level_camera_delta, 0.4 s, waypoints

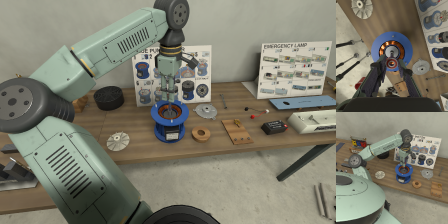R 8 303 425, 0 100 0, 36 0 93, 30. Base. Camera 514, 0 68 73, 100 0 0

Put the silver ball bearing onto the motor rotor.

R501509500500500500491 B500500500
